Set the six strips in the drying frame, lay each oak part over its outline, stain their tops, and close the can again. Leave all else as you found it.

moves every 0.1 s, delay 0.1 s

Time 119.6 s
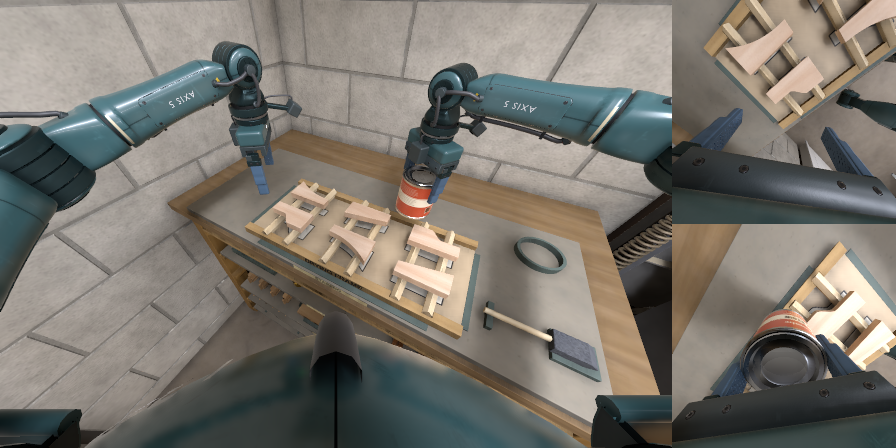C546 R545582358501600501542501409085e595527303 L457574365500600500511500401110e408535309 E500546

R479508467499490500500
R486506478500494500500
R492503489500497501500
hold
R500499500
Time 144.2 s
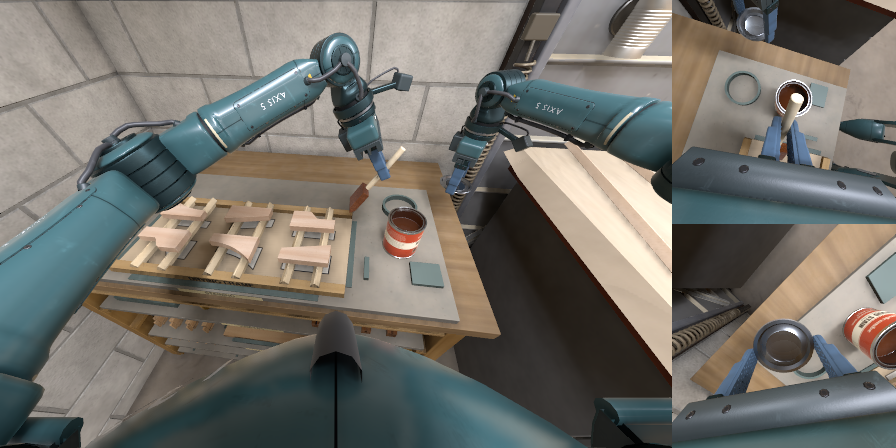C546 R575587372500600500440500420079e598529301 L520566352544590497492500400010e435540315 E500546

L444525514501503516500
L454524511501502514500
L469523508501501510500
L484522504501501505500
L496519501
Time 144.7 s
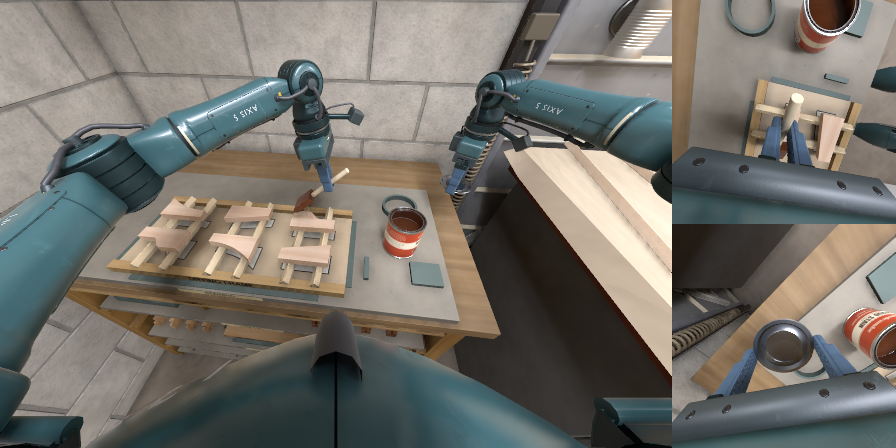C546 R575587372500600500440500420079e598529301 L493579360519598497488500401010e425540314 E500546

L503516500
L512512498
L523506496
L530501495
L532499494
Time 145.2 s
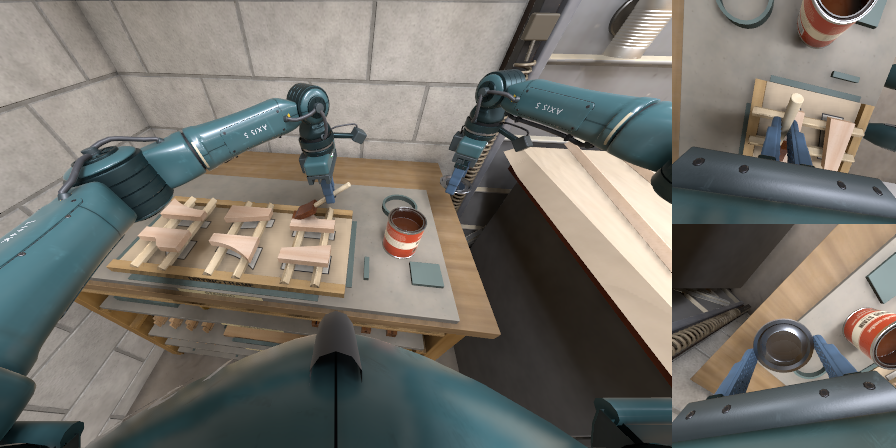C546 R575587372500600500440500420079e598529301 L496587359517598497487500401010e428544314 E500546

L531499494
L531500495
L525496496
L514488498
L492487498
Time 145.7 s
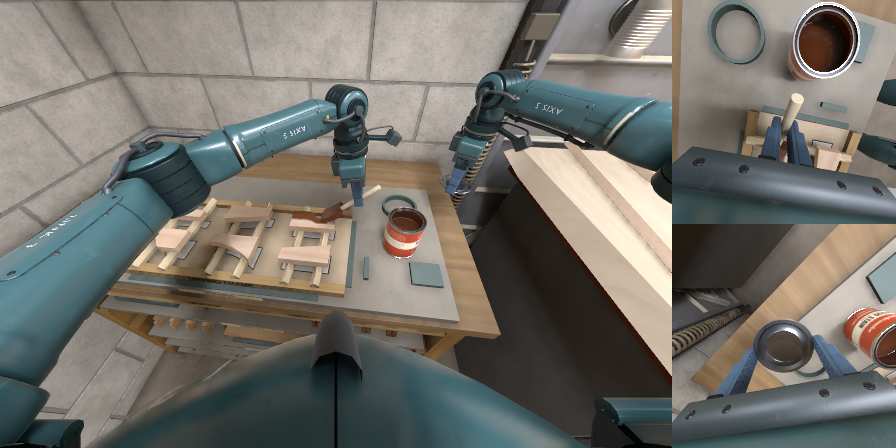C546 R575587372500600500440500420079e598529301 L513586356517599498487500401010e441542315 E500546

L466494496
L450500495
L447502494
L461505495
L485510497
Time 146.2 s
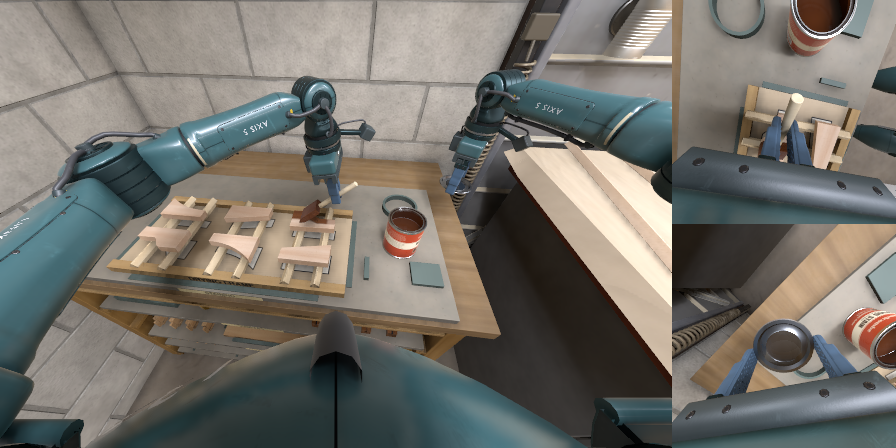C546 R575587372500600500440500420079e598529301 L495583354518598498487501401010e423542314 E500546

L512511498
L532506497
L543501495
L546499494
L546500494
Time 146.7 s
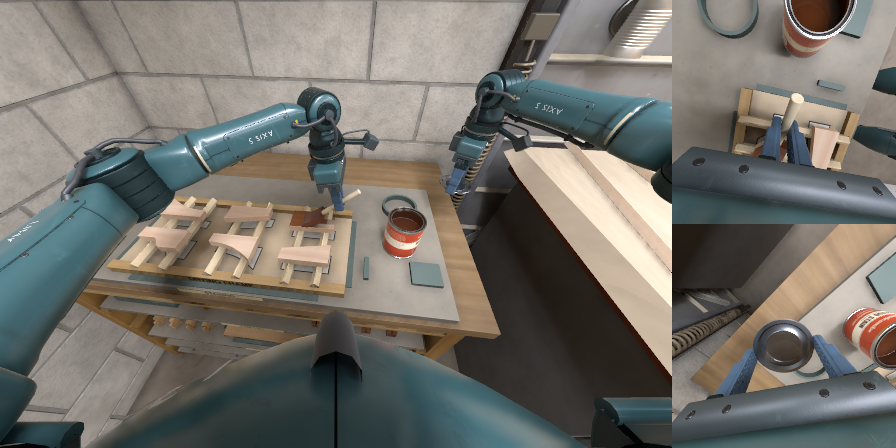C546 R575587372500600500440500420079e598529301 L502587352517598497487500401010e429544314 E500546

L545500495
L536496496
L519488498
L493487492e490498501
L466494480e459508501
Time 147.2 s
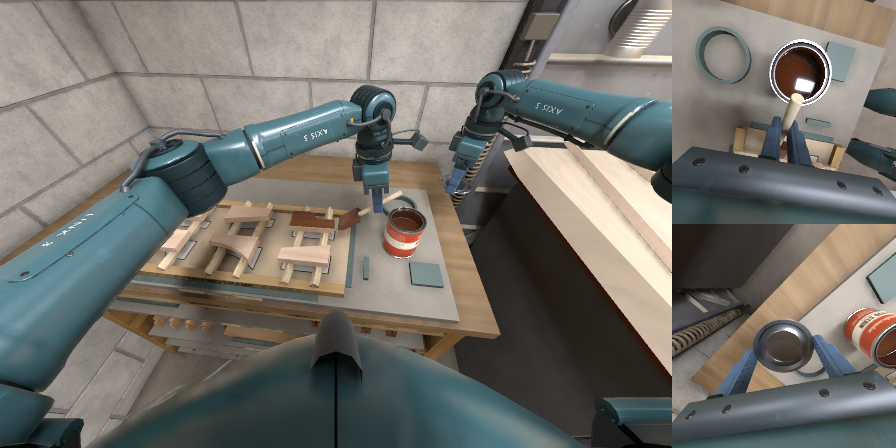C546 R575587372500600500440500420079e598529301 L522585349517599498487500401010e447541315 E500546

L450500471e440512497
L446501468e438508492
L446500467e441506487
L446501467
L460505474
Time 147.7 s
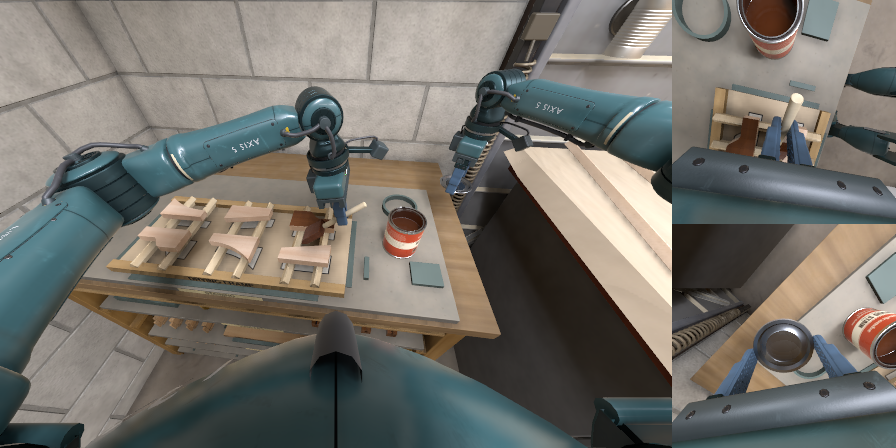C546 R575587373500600500440500420079e598529301 L498583335518598499487501401010e418545312 E500546

L485510487
L511511497
L532506500
L543501500
L546500501
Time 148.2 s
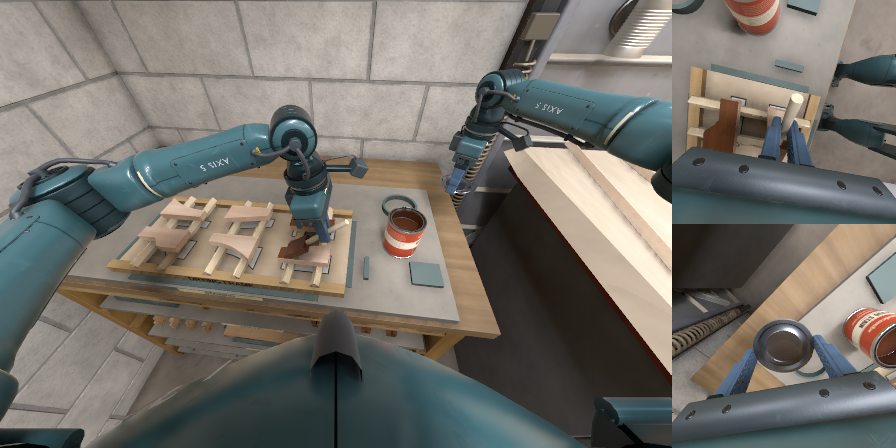C546 R575587372500600500440500420079e598529301 L495587328517598498487500401010e414548310 E500546

L546500501
L546500501
L536495500
L519488500
L506487500
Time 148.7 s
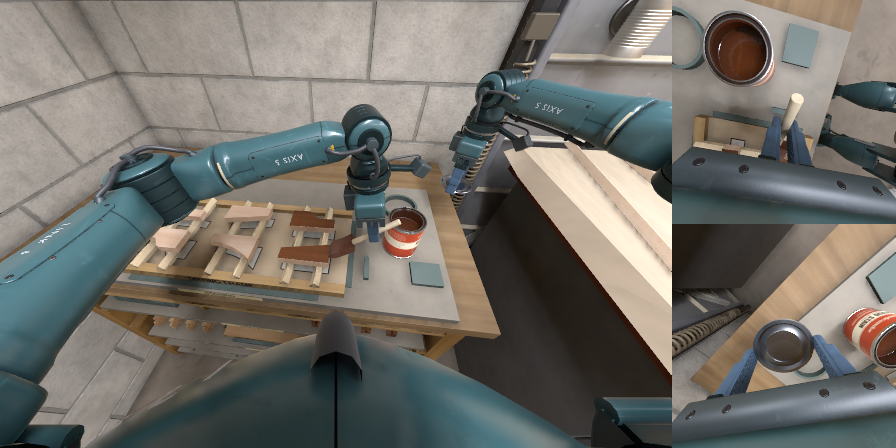C546 R575587372500600500440500420079e598529301 L518586329517599498487500401010e436546315 E500546

L501493500
hold
L499500500
hold
L488500499
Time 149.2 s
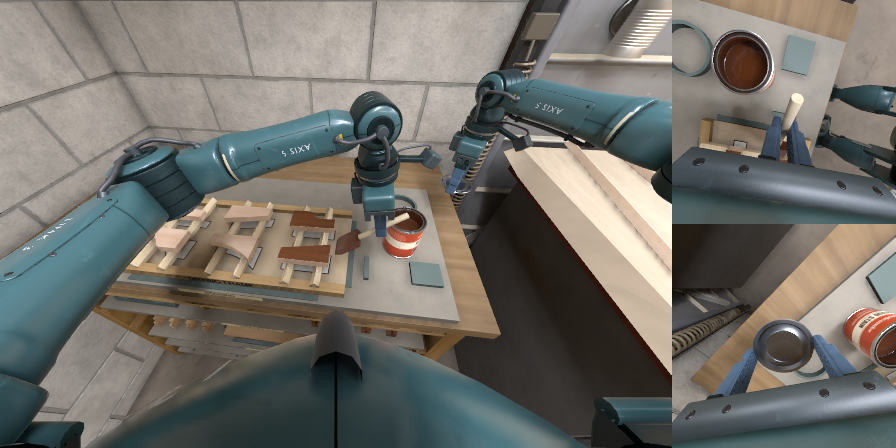C546 R575587372500600500440500420079e598529301 L520583329517598498487500401010e438544315 E500546

L468501499
L454501499
L450501498499500500500
L451501498
L451502498
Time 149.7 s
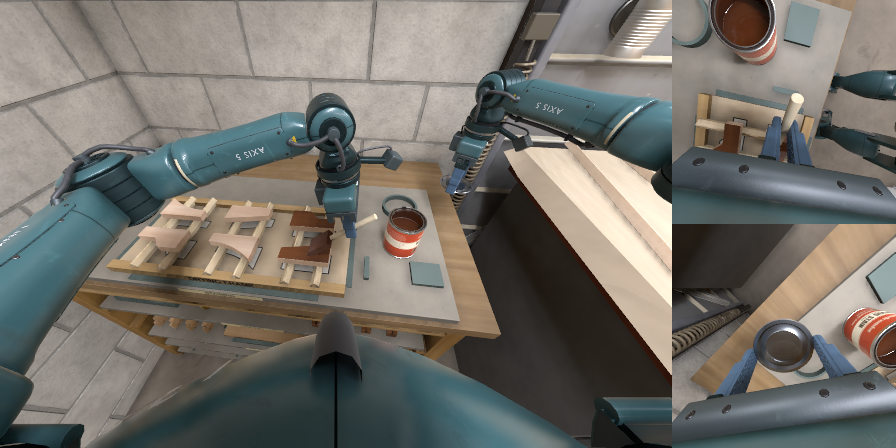C546 R575587372500600500440500420079e598529301 L503583328518598498487500401010e421546313 E500546

L464505498
L486510499
L512510498
L533505497
L543501495
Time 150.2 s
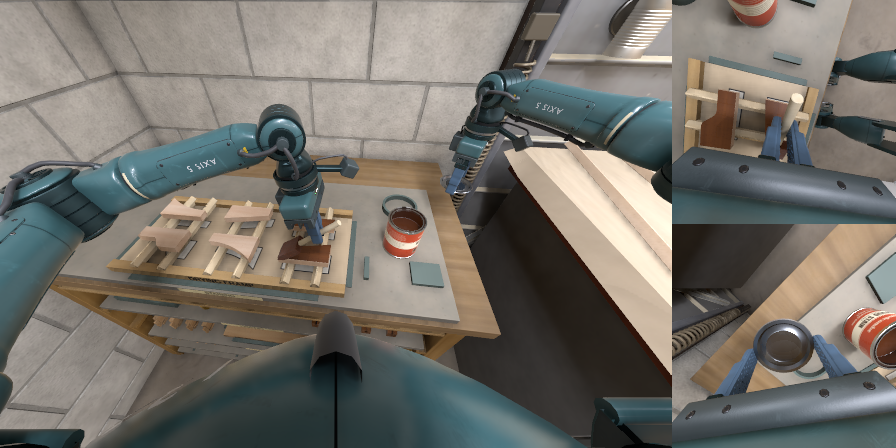C546 R575587372500600500440500420079e598529301 L490586327517598497487500401010e409548308 E500546

L546500495
L545500495
L545500494
L536495495
L519488498
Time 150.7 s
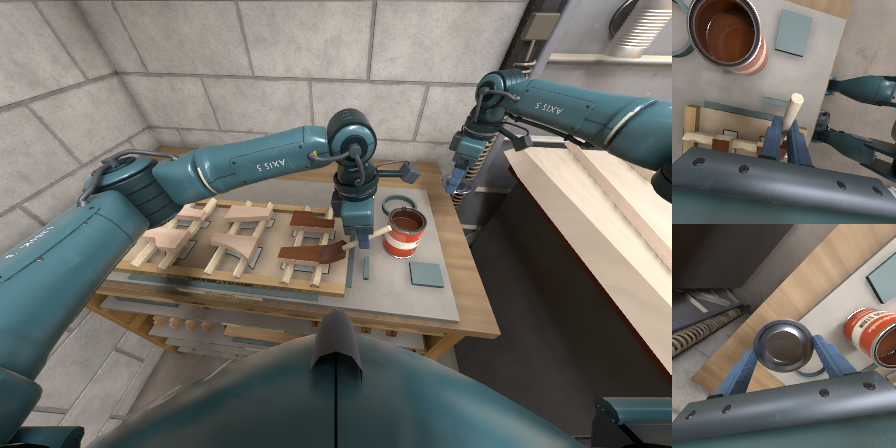C546 R575587372500600500440500420079e598529301 L514587324517599497487499401010e432547314 E500546

L507482501
L504479503500499497500
L513476510499499492500
L526470520499498486500
L536467527498497481500
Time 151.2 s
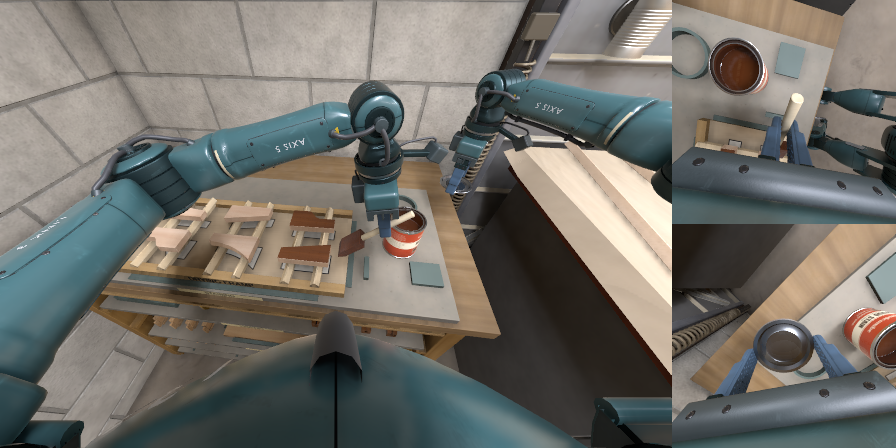C546 R575587373500600500440500420079e598529301 L522577326523597497488500401010e437543315 E500546

L542465531498496477500
L541468532499496476500
L537474529499496478500
L529489522500497483500
L519509515500498489500
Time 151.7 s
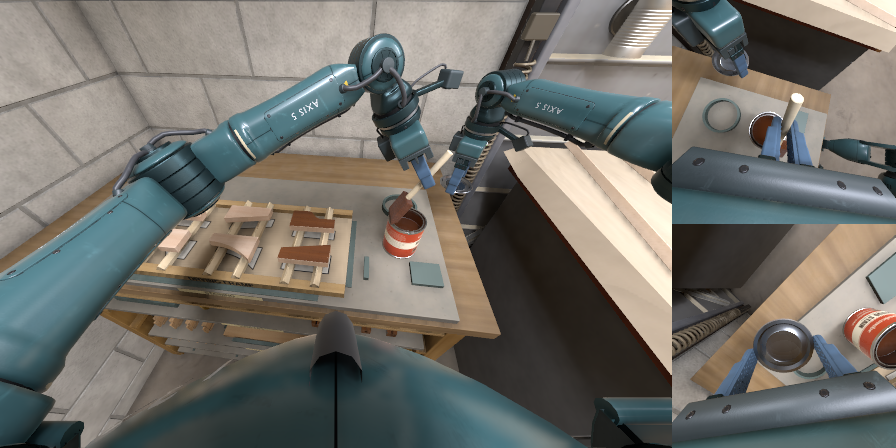C546 R575587372500600500440500420079e598529301 L543560341558581496494499400010e446543315 E500546

L509527508500499494500
L503538503
L500538500
L499530499
L500519499
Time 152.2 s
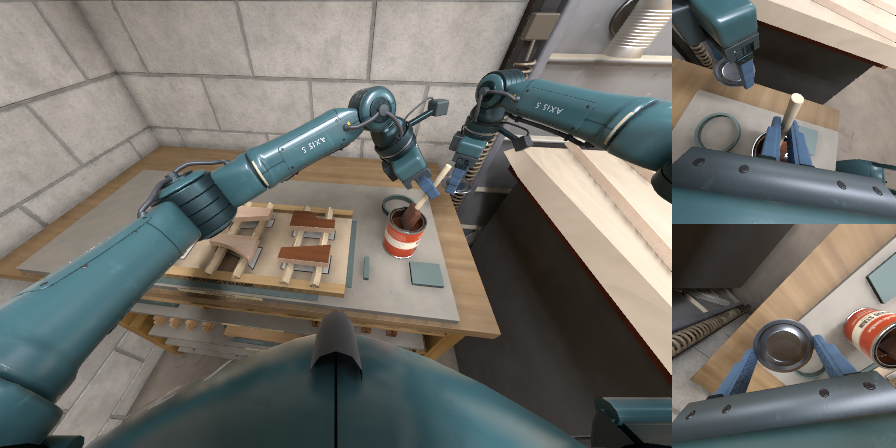C546 R575587372500600500440500420079e598529301 L548573345567574497496500400010e447553313 E500546

L500508499
hold
L500500500
hold
L500494500
L500483500
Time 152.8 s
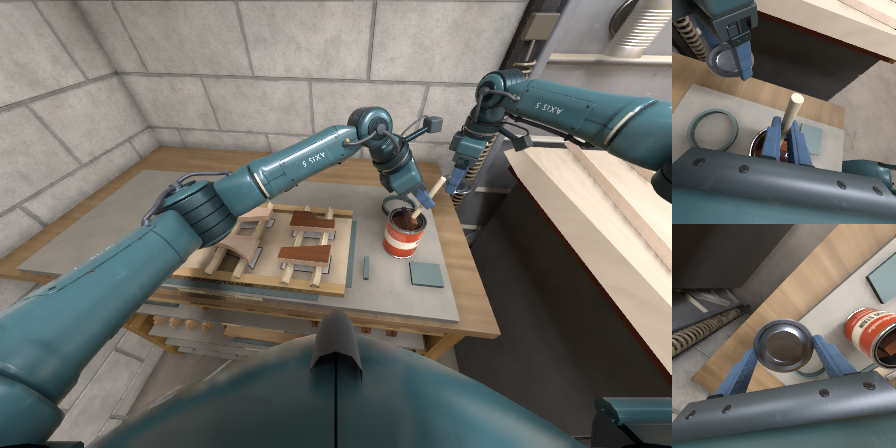C546 R575587372500600500440500420079e598529301 L548578345567574497496500400010e446556313 E500546

L500471500
L500460500
L493459502500500501500
L480468504500500503500
L463484508500501506500
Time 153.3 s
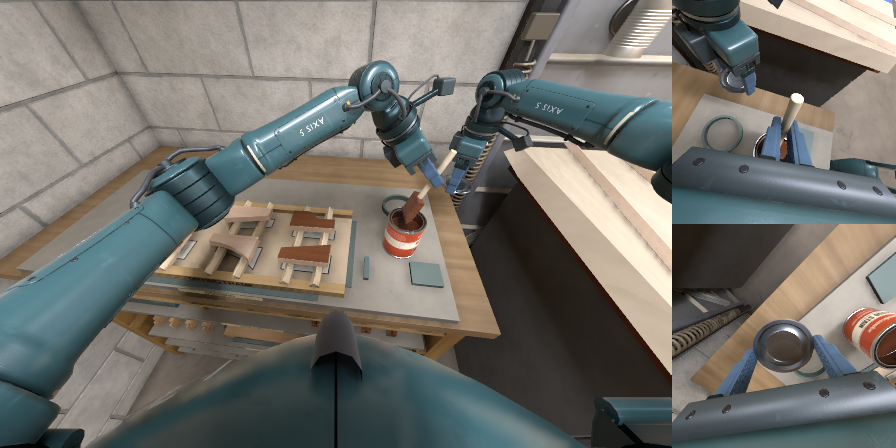C546 R575587373500600500440500420079e598529301 L547562345566575497496500400010e447547315 E500546

L447499510501501508500e469499501
L438510511501502510500
L435515512500502511500
L435515512500502511500
L434516512500502511500
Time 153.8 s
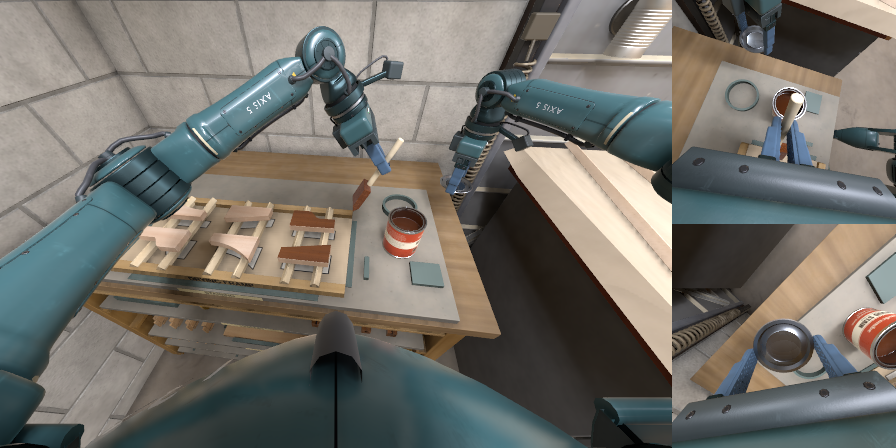C546 R575587372500600500440500420079e598529301 L519561351554584497494500400010e431544315 E500546

L435516511500501510500
L435515511501501510500
L435515512501502511500
L436514512501502511500
L435514513501502511500
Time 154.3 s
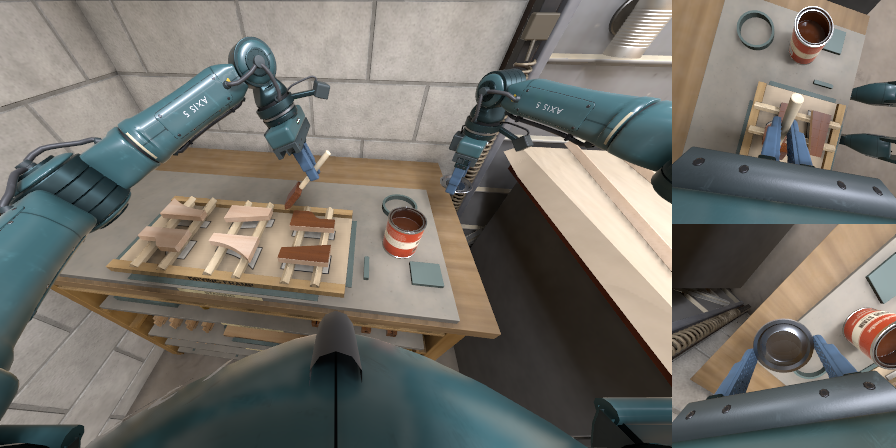C546 R575587373500600500440500420079e598529301 L483569357537593497491500400010e411544310 E500546

L436515512501501511500
L443516511501501509500
L452516509501501508500
L468517506500501506500
L484518503
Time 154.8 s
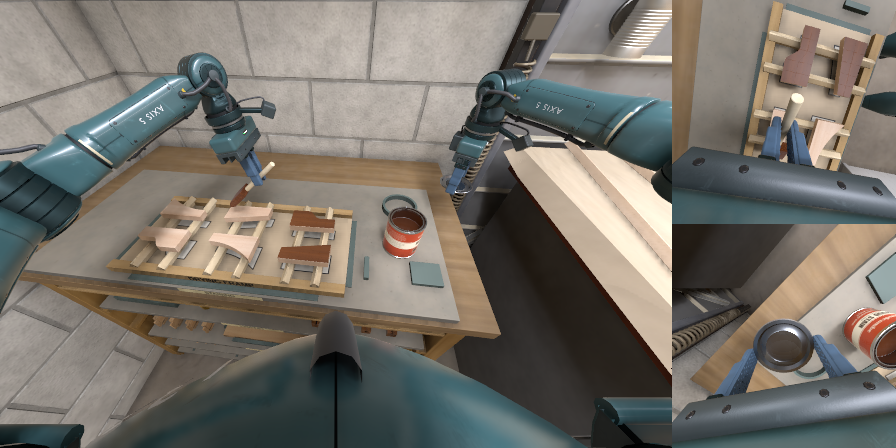C546 R575587372500600500440500420079e598529301 L450578364520598498488500401010e399544304 E500546

L496518501
L503517500
L516512498
L532505496
L543501495
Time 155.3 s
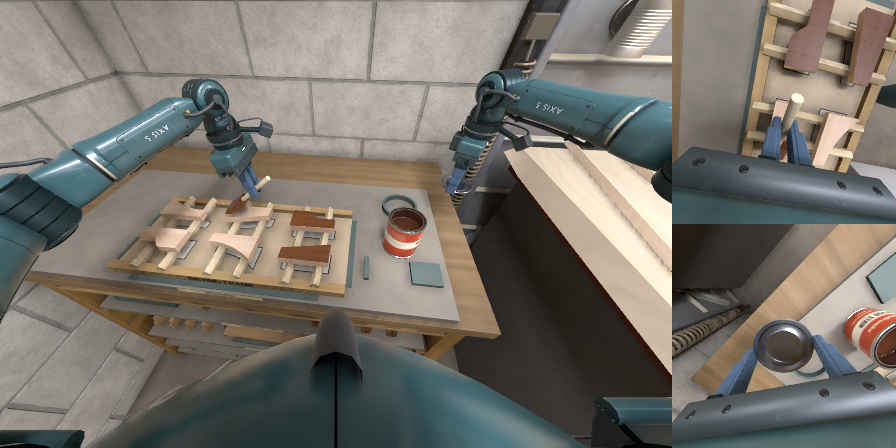C546 R575587372500600500440500420079e598529301 L449586364517598497488500401010e399547303 E500546

L547500495
L546500495
L545500495
L536495496
L519487497
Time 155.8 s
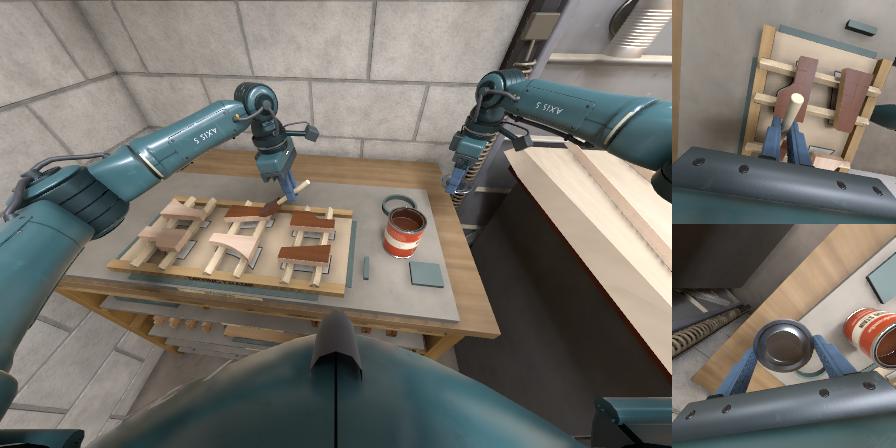C546 R575587372500600500440500420079e598529301 L473587361517599498488500401010e412548310 E500546

L494487499
L469494499
L453500498
L450502498
L450501498500500500500
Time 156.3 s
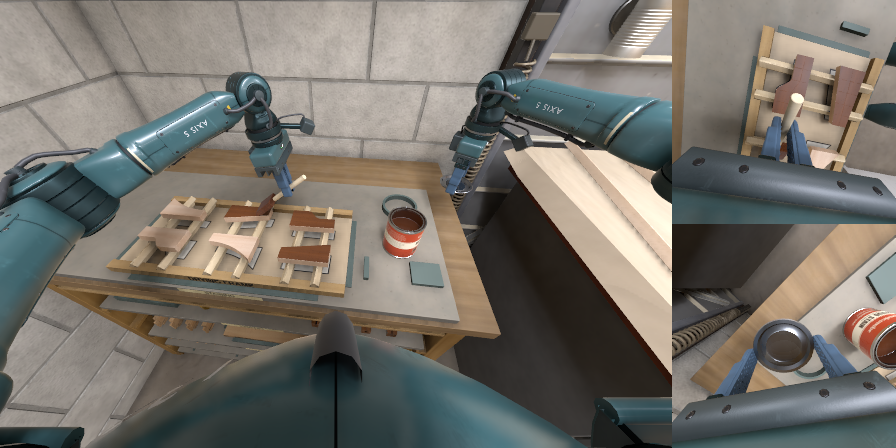C546 R575587372500600500440500420079e598529301 L467583360517598498488500401010e407546308 E500546

L450501498
L462501498
L483500499
L497500500
hold
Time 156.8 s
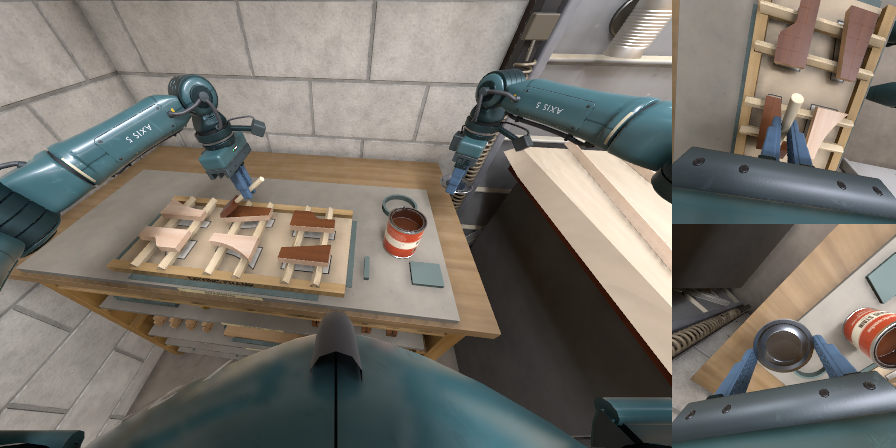C546 R575587373500600500440500420079e598529301 L446583360518598498488500401010e394547300 E500546

hold
L500500500
L501501500
L503506500
L508511499
L523509500
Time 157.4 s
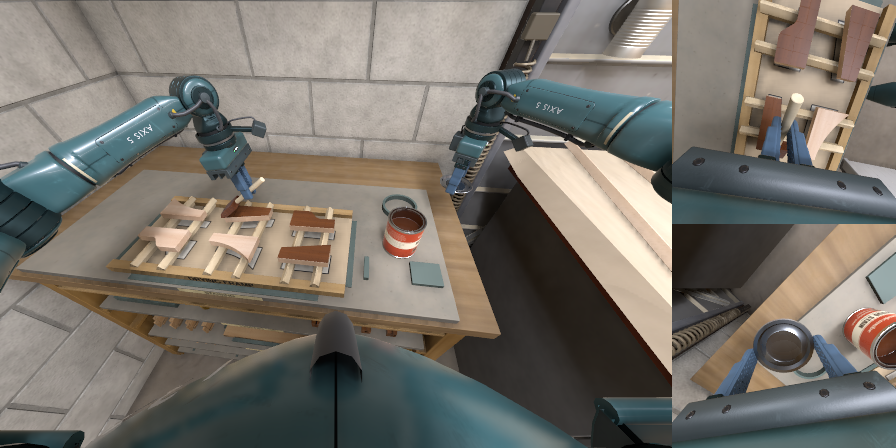C546 R575587373500600500440500420079e598529301 L446584360518598498488500401010e394547300 E500546

L539503501
L547500501
L547499501
L545500501
L542499500
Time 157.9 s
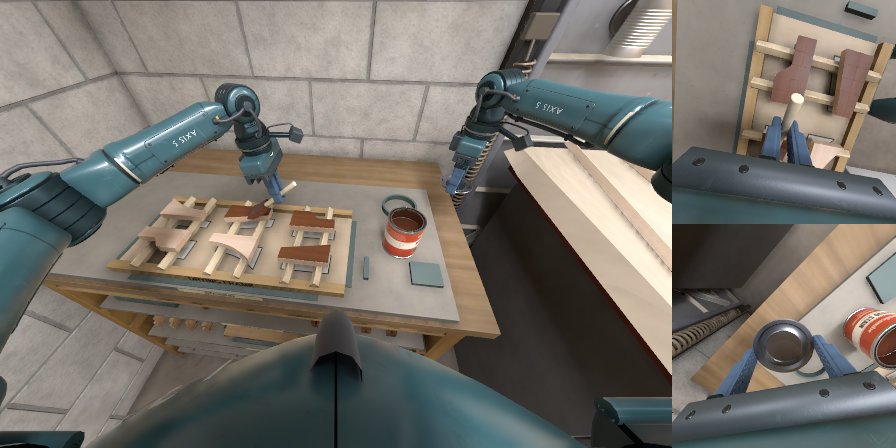C546 R575587372500600500440500420079e598529301 L466587360517598498488500401010e406548307 E500546

L528492500
L507486498
L480490486
L457497474
L447501468
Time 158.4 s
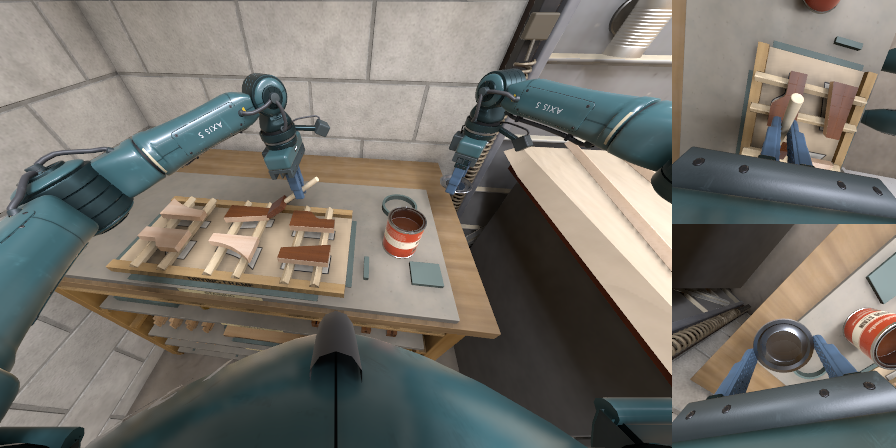C546 R575587372500600500440500420079e598529301 L474583357517599498488501401010e410547309 E500546

L445501467
L447501468
L451502470
L471507480
L497512492
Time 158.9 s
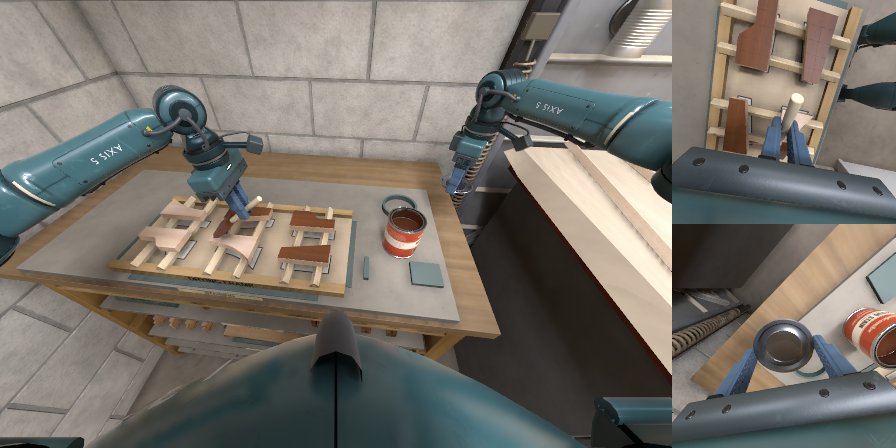C546 R575587372500600500440500420079e598529301 L446583341518598499488501401010e383548290 E500546

L523509497
L539503496
L545500495
L546500495
L546500495
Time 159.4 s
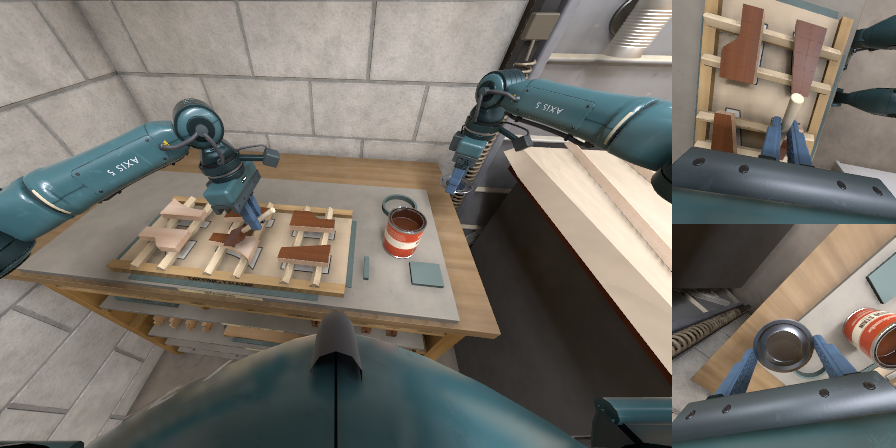C546 R575587373500600500440500420079e598529301 L458587337517599498488500401010e389551295 E500546

L542499495
L527492497
L507486498
L481490498
L460498498
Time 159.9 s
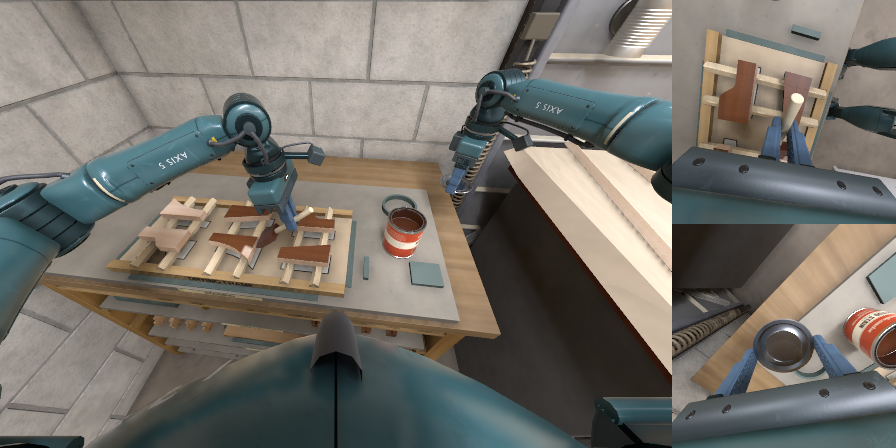C546 R575587372500600500440500420079e598529301 L475584335517599498488500401010e400550303 E500546

L450502497
L453502497
L475507498
L499511498
L522509493
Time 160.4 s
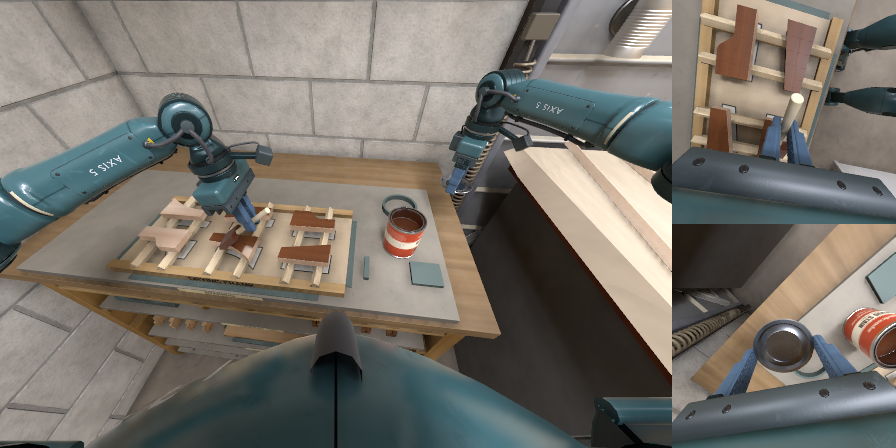C546 R575587373500600500440500420079e598529301 L454584334518598498488500401010e385550292 E500546

L537504487
L543500485
L540498485
L526492491
L512485497
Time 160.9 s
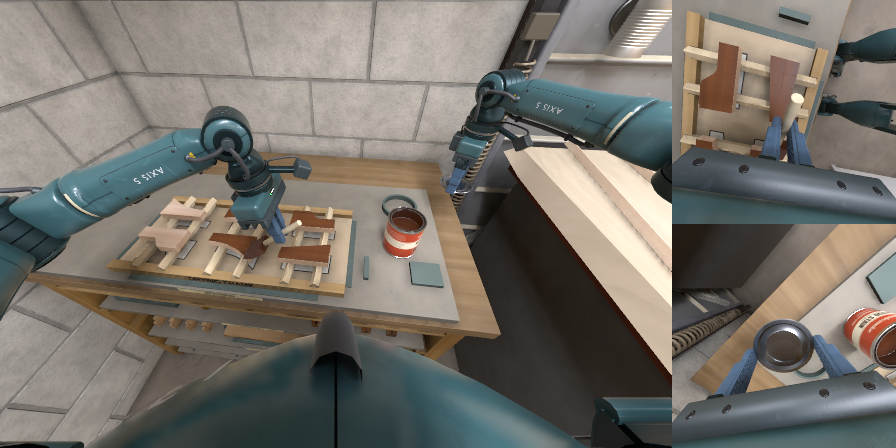C546 R575587372500600500440500420079e598529301 L471586327517599498488500401010e395552300 E500546

L508481501499500498500
L513480503499500497500
L530479508499499494500
L546478512499498490500
L557479515499498487500
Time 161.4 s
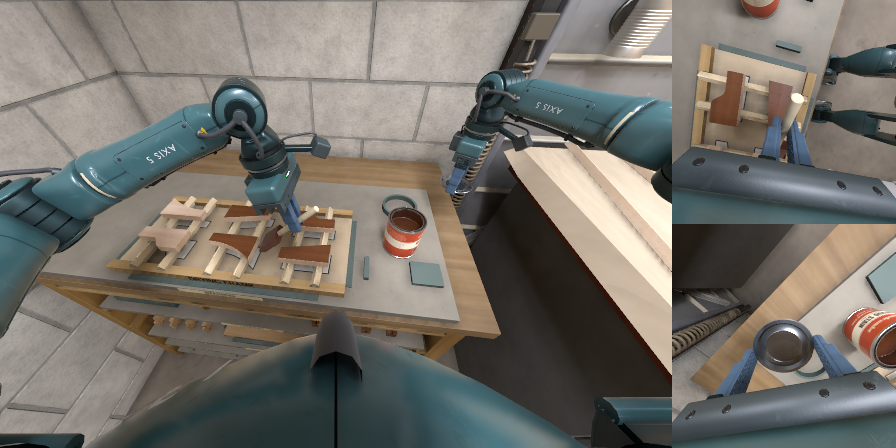C546 R575587373500600500440500420079e598529301 L481577328522597497489500401010e402549305 E500546

L561480516499498486500
L561481516500498487500
L562480516500497486500
L562480517500497486500
L561481517500498486500
